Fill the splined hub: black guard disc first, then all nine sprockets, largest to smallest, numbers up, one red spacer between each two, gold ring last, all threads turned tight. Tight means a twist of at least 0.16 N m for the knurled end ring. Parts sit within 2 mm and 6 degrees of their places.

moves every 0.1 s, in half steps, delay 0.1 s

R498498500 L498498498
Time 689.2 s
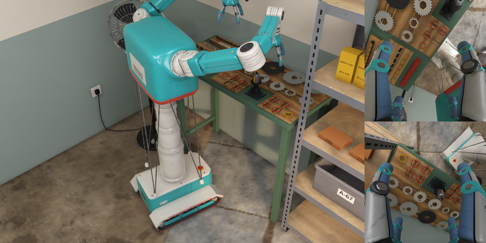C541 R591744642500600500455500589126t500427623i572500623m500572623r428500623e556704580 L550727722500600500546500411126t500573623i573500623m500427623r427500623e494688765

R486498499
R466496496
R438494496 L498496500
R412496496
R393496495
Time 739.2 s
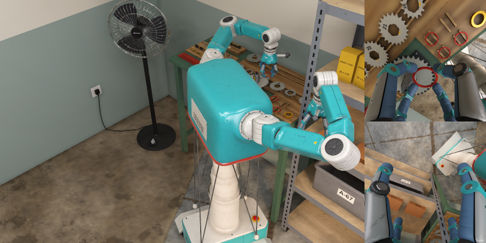C541 R615756529500600500469500595126t500427623i572500623m500572623r428500623e609723460 L592782667500600500564500423040t500526622i526500622m500473623r473500623e550741722

L460498535
L470498528
L475500522
L479502515
L485510511
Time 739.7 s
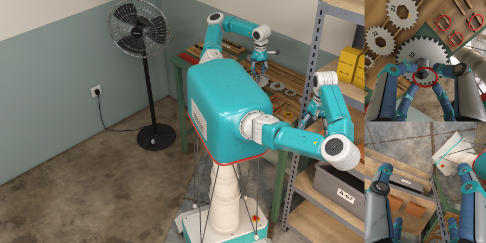C541 R615756529500600500470500595126t500427623i572500623m500572623r428500623e609723460 L583782675500600500564500423040t500526622i526500622m500473623r473500623e533737726

L491518509
L496520504
L498520502
L498512500
hold
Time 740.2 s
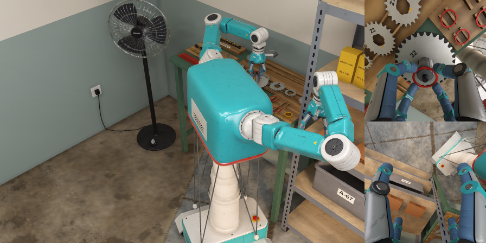C541 R615756529500600500469500595126t500427623i572500623m500572623r428500623e609723460 L581788677500600500564500423040t500526622i526500622m500473623r473500623e529738727

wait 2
L500498500
L502502500
L502504498
L502508498
L500510500
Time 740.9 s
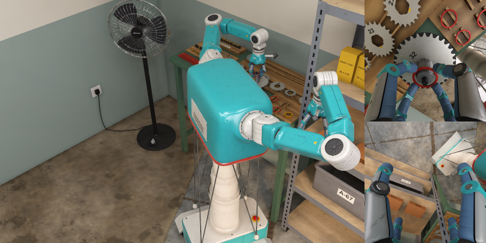C541 R615756529500600500469500595126t500427623i572500623m500572623r428500623e609723460 L581789677500600500564500423040t500526622i526500622m500473623r473500623e530739727

L498510500
L498508500
L498508500
L498510500
L498510500
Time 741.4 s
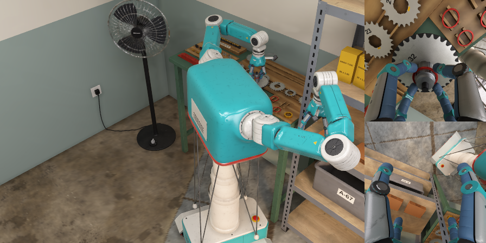C541 R615756529500600500469500595126t500427623i572500623m500572623r428500623e609723460 L581792677500600500564500423040t500526622i526500622m500473623r473500623e529741727

L500508498
L500508498
L500510500
L498510500
L498510500
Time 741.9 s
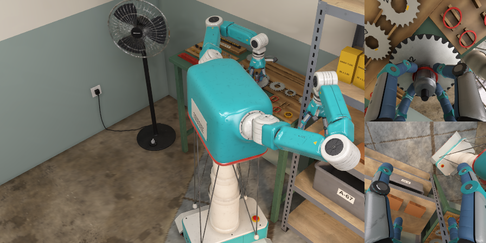C541 R615756529500600500470500595126t500427623i572500623m500572623r428500623e609723460 L582795677500600500564500423040t500526622i526500622m500473623r473500623e530742727

L498510500
L498508500
hold
hold
Lt500498500i497499500
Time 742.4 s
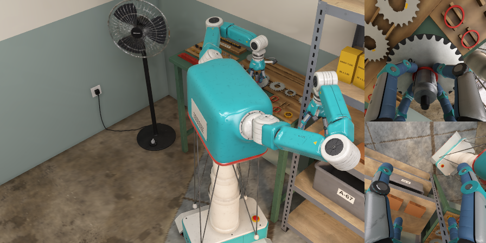C541 R615756529500600500470500595126t500427623i572500623m500572623r428500623e609723460 L581797677500600500564500423040t500526622i526500622m500473623r473500623e529743728

Lt500499500i499500500m500503499r502500499
L500498500t500500499i500500499m500499500r499500500
Lt500501500i501500500m500498500r498500500
Lt500503500i502500500m500497500r497500500
Li502500500r498500500
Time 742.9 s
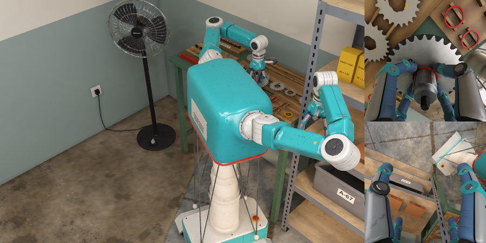C541 R615756529500600500470500595126t500427623i572500623m500572623r428500623e609723460 L581797677500600500564500423042t500527622i527500623m500471623r472500623e530743728

Lt500501500i501500500m500499500r499500500
L498484500t500509500i509500500m500492500r492500500e498484498
L498464500t500517500i518500500m500484500r483500500
L504440498t500525500i525500500m500476500r476500500
L514420499500502500500t500522500i524500500m500477500r477500500
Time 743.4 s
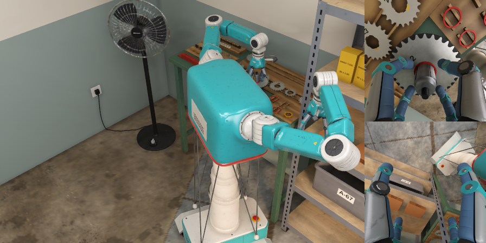C541 R615756529500600500470500595126t500427623i572500623m500572623r428500623e610723460 L581793677500600500564500423065t500540623i538500623m500461623r461500623e529740727

L542430499
L578460501500502500500t500507500
L602486501500504500500
L610496503
L608500503502504500500
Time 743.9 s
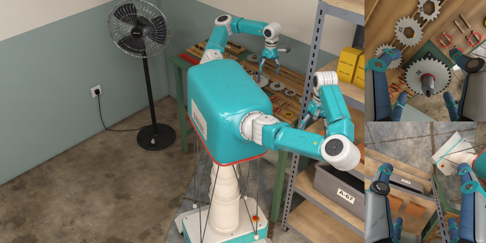C541 R615756529500600500470500595126t500427623i572500623m500572623r428500623e610723460 L603781677499600500562500421103t500558623i558500623m500442623r442500623e548741723

L608498501
L608498501500504498500
L608500503500504498500
L606504503500504498500
L606508503500504498500
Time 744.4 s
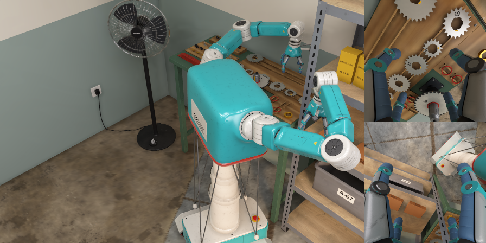C541 R615756529500600500470500595126t500427623i572500623m500572623r428500623e610723460 L632782677499600500559500419103t500559623i558500623m500442623r442500623e569744711

L604518503502504498500
L604528503502504498500
L596544502500504498500
L586560502500504498500
L566576502
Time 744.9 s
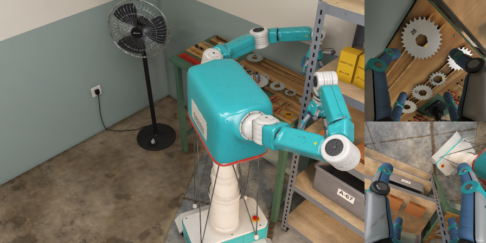C541 R615756529500600500470500595126t500427623i572500623m500572623r428500623e610723460 L656790678499600499556500417103t500559623i558500623m500442623r442500623e585745695

L542586501502502498500
L522578503
L508558503
L500532500
L498512500
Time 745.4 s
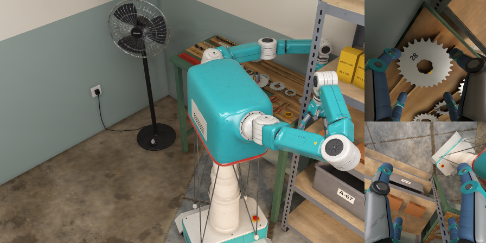C541 R615756529500600500469500595126t500427623i572500623m500572623r428500623e610723460 L665809678499600500555500417103t500559623i558500623m500442623r442500623e593753680

L498500500
hold
hold
L500502500500498500500
L500510500500492500500
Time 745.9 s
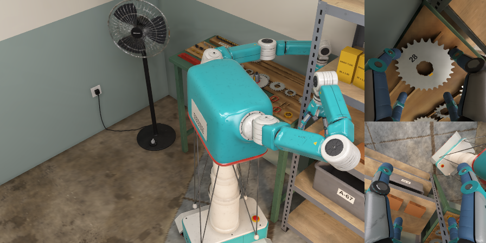C541 R615756529500600500470500595126t500427623i572500623m500572623r428500623e610723460 L665810678500600500555500417103t500559623i558500623m500442623r442500623e592754680

L498518500500490500500
L498522500500492500500
L498522500500494500500
L500516500
L500508500
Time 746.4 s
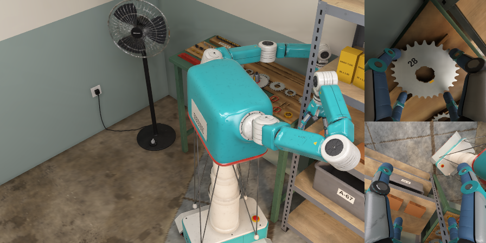C541 R615756529500600500470500595126t500427623i572500623m500572623r428500623e610723460 L665816678500600500561500421104t500559623i558500623m500442623r442500623e593757679

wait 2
Lt500492500i494500500m500505500r506500500
hold
L498504500t500493500m500506500
Lt500497500i494500500m500501500r502500500
L498504500500500500500t500498501i492500501m500507501r508500501
Lt500492501i484500501m500516501r517500501
Lt500486500i475500499m500525499r525500499
Li474500499m500526499r526500499
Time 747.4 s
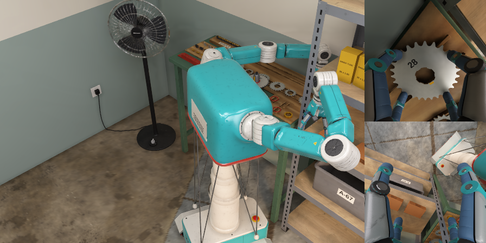C541 R615756529500600500470500595126t500427623i572500623m500572623r428500623e610723460 L665816678500600500561500421097t500554623i556500623m500443623r444500623e593757679

hold
L498506500
hold
hold
L498508500
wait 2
L498490500
L498468500
L500432500
L496406498
L490394497
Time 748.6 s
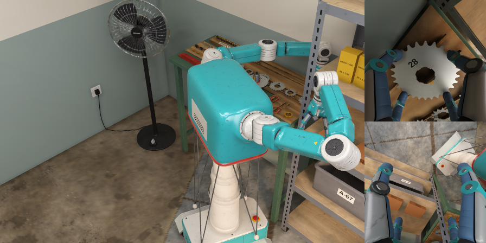C541 R615756529500600500470500595126t500427623i572500623m500572623r428500623e610723460 L665807678500600500561500421097t500554623i555500623m500444623r443500623e592751681

L482394499500498500500
L460414499500496500500
L434434498500496500500
L414454500498496500500
L402466499498494500500
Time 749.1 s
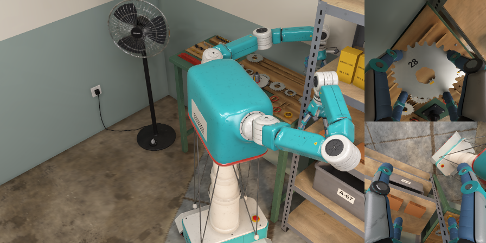C541 R615756529500600500469500595126t500427623i572500623m500572623r428500623e610723460 L657787678500600501563500422097t500554623i555500623m500444623r443500623e586743692

L392478497500494500500
L388484497500494500500
L388490497e424484561
L389494495498494502500e423482553
L387496495498494502500e421486547
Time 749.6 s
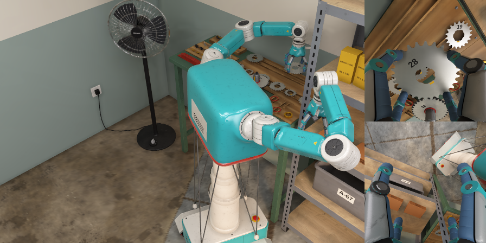C541 R615756529500600500470500595126t500427623i572500623m500572623r428500623e610723460 L626781678501600501566500425097t500554623i555500623m500444623r443500623e562740716

L387500495498494502500e419488542
L392498497
L394498497500496500500
L406498496500494500500
L422498497
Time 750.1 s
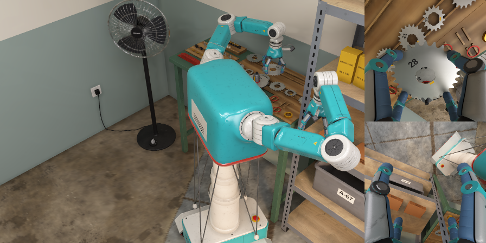C541 R615756529500600500469500595126t500427623i572500623m500572623r428500623e610723460 L600781677501600501569500428097t500554623i555500623m500444623r443500623e544737724

L442496498498498502500
L456496499
L466500498500498500500
L472502498
L480508499
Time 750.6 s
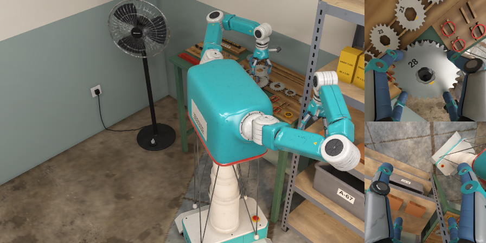C541 R615756529500600500470500595126t500427623i572500623m500572623r428500623e610723460 L585781677500600500571500430097t500554623i555500623m500444623r443500623e531734726

L488516499
L494514500
hold
L498498500
hold
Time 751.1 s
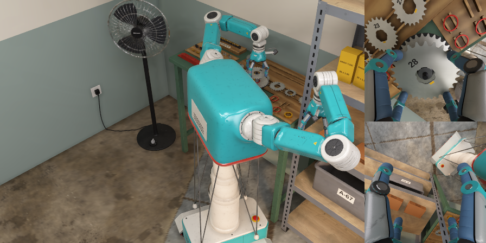C541 R615756529500600500470500595126t500427623i572500623m500572623r428500623e610723460 L581785677500600500572500430097t500554623i555500623m500444623r443500623e529735726

hold
L500500500
L500504500
L500508500
L498508500
L498508498
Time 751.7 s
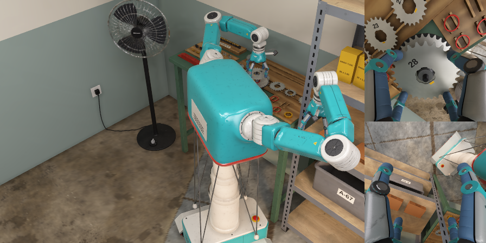C541 R615756529500600500470500595126t500427623i572500623m500572623r428500623e610723460 L582787677500600500572500430097t500554623i555500623m500444623r443500623e529735727

L498510498
L500510500
L498508500
L500512500
L500514500
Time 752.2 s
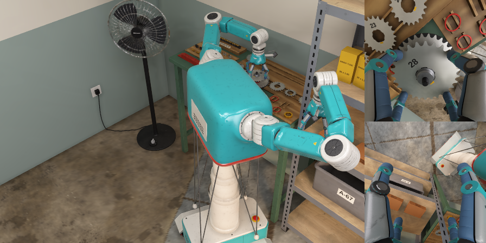C541 R615756529500600500470500595126t500427623i572500623m500572623r428500623e610723460 L582790677500600500572500430097t500554623i555500623m500444623r443500623e529737727

L500508500
L500508498
L500508498
L500508500
L500508500
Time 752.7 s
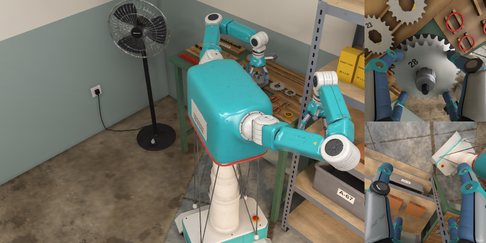C541 R615756529500600500470500595126t500427623i572500623m500572623r428500623e610723460 L582793677500600500572500430097t500554623i555500623m500444623r443500623e529738727

L500510500
L500510500
L500510500
L500508500
L500508498
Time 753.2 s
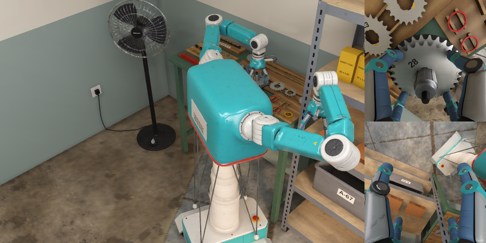C541 R615756529500600500470500595126t500427623i572500623m500572623r428500623e610723460 L582796677500600500572500430097t500554623i555500623m500444623r443500623e529740727

hold
L500500500
hold
hold
L500498500
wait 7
Li476500499m500524499
Lt500492500i484500500m500517500r518500500
Lt500502500i498500501m500503501r504500501
Lt500508500i506500500m500495500r495500500
Lt500509500i508500500m500494500r494500500
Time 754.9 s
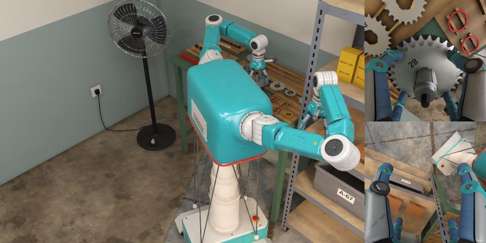C541 R615756529500600500470500595126t500427623i572500623m500572623r428500623e610723460 L582797677500600500572500430097t500554623i555500623m500444623r443500623e529740727

Lt500509499i509500499m500493500r493500500
Lt500503500i504500500m500494500r494500500
Li501500500m500498500
L498494498t500489500i495500500m500505500r505500500
L498476500t500485500i488500500m500511500r512500500
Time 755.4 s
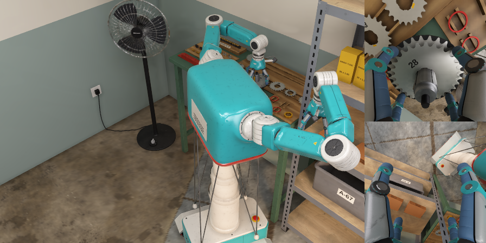C541 R615756529500600500470500595126t500427623i572500623m500572623r428500623e610723460 L582797677500600500572500430114t500563623i563500623m500436623r436500623e529740727

L498454502t500488500m500511500r512500500
L493430511i489500500m500511500r512500500
L484422525500502500500t500498500i488500500m500511500r512500500
L466448554500504500500t500498500i488500500m500512500r512500500
L449478582500506502500t500496500i488500500m500512500r512500500
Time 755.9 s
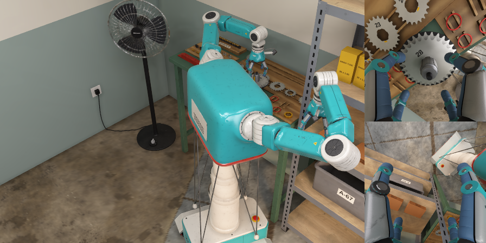C541 R615756529500600500470500595126t500427623i572500623m500572623r428500623e610723460 L580782681501600500571500429083t500549624i547500623m500452623r453500623e520732726

L440494596500506502500t500494500i488500500m500512500r512500500
L442500596500506500500t500492500i495500500m500510500r510500500
L444510592500506500500t500490500i495500500m500505500r505500500
L448526588500506500500t500491500i499500500r501500500
L457556573502506500500t500496499i490500498m500508498r508500498
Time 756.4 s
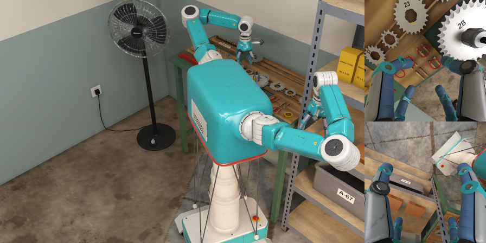C541 R615756529500600500470500595126t500427623i572500623m500572623r428500623e610723460 L566783703500600500568500426062t500541624i536500623m500465623r466500623e496721719

L468580554502506500500t500496500i497500500m500502500r502500500
L480594533500506500500t500496499i495500499m500506499r505500499
L489592517500504500500t500490498i490500497m500511497r511500497
L496572506t500498500i502500500m500499500r498500500
L498546500502502500500m500496501r496500501
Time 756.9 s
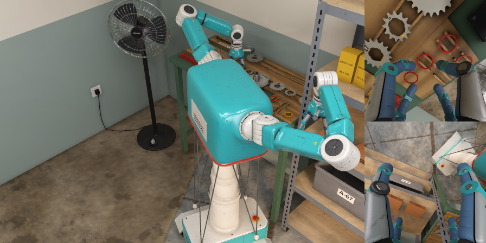C541 R615756529500600500470500595126t500427623i572500623m500572623r428500623e610723460 L559803716500600499564500423046t500532623i529500622m500472622r472500622e493719717

L498522498
hold
L500498500
hold
L500498500
L500508498
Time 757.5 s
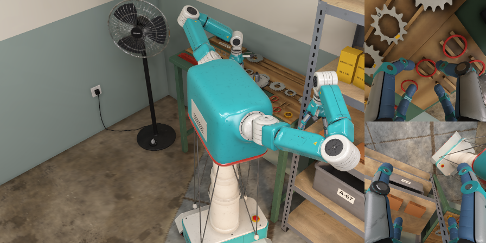C541 R615756529500600500470500595126t500427623i572500623m500572623r428500623e610723460 L559810716500600500563500423050t500532623i532500623m500468623r468500623e495722719

L500518498
L498524500
L498524500
L498520500
L500514500
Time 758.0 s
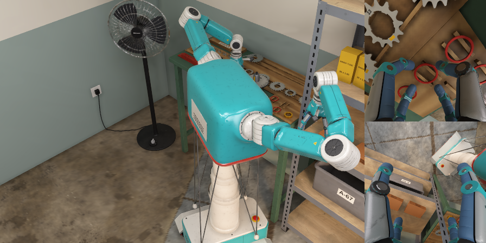C541 R615756529500600500469500595126t500427623i572500623m500572623r428500623e610723460 L559816716500600500564500423050t500532623i532500623m500468623r468500623e497725720

hold
hold
Lt500499500m500501500r501500500
Lt500491500i492500500m500509500r509500500
Lt500488500i489500500m500512500r512500500
Li489500500r511500500
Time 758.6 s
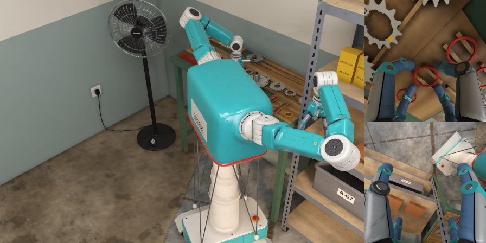C541 R615756529500600500470500595126t500427623i572500623m500572623r428500623e610723460 L559817716500600500564500423042t500528623i530500623m500472623r471500623e497725721

Lt500499499i499500500m500503499r501500499
Lt500497498i497500498m500506497r505500497
hold
Lr505500498
Lr504500499
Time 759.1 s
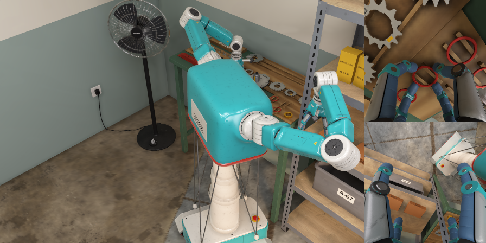C541 R615756529500600500470500595126t500427623i572500623m500572623r428500623e610723460 L559817716500600500564500423039t500526623i527500623m500474623r474500623e497725721

hold
hold
L500482500
L500460500
L500434498
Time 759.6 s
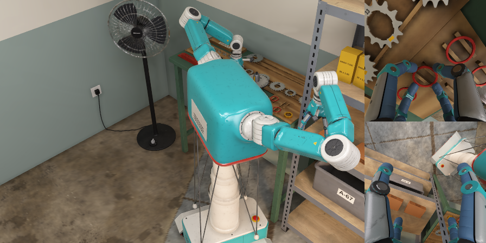C541 R615756529500600500470500595126t500427623i572500623m500572623r428500623e610723460 L559815716500600500563500423039t500526623i527500623m500474623r474500623e497725720

L498416498
L500402498e468476478
L503396492498500500500
L516404471
L529422448
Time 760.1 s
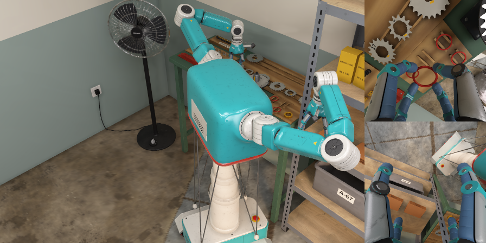C541 R615756529500600500469500595126t500427623i572500623m500572623r428500623e610723460 L560789713500600500563500423039t500526623i526500623m500474623r474500623e490718715

L543446427
L551468416
L552486412
L550496412
L545498423
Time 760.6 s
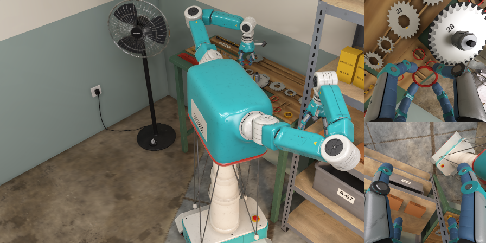C541 R615756529500600500470500595126t500427623i572500623m500572623r428500623e610723460 L573782692500600500563500423039t500526623i526500623m500474623r474500623e508727724

L536498437
L527500452
L520500463
L514500471
L513502477
